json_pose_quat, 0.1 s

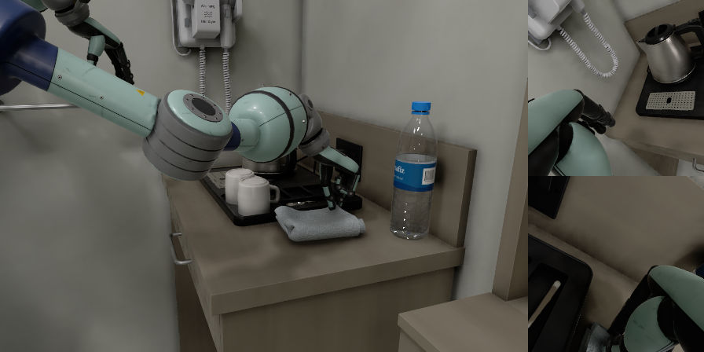R 619 -565 840, -1 2 -100, 58 -81 -2, 0, tips 15 39 125, 17 53 126, 6 45 63, -10 43 55. L 482 -84 1092, 0 0 -100, -100 0 0, 96, tips 15 12 123, 21 -106 124, 4 -106 125, -13 -107 122. Camera -191 -787 1135, 86 42 -27, 44 -90 0
{"right": {"position": [0.619, -0.565, 0.840], "rotation": [0.012, -0.952, -0.305, 0.002], "gripper": 0.000, "thumb": [0.015, 0.039, 0.125], "index": [0.017, 0.053, 0.126], "middle": [0.006, 0.045, 0.063], "ring": [-0.010, 0.043, 0.055]}, "left": {"position": [0.482, -0.084, 1.092], "rotation": [0.001, -0.708, 0.707, 0.000], "gripper": 0.096, "thumb": [0.015, 0.012, 0.123], "index": [0.021, -0.106, 0.124], "middle": [0.004, -0.106, 0.125], "ring": [-0.013, -0.107, 0.122]}}

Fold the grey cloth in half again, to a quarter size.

{"right": {"position": [0.626, -0.560, 0.839], "rotation": [0.011, -0.952, -0.305, 0.002], "thumb": [0.016, 0.051, 0.121], "index": [0.019, 0.042, 0.122], "ring": [-0.010, 0.043, 0.056]}, "left": {"position": [0.483, -0.084, 1.092]}}
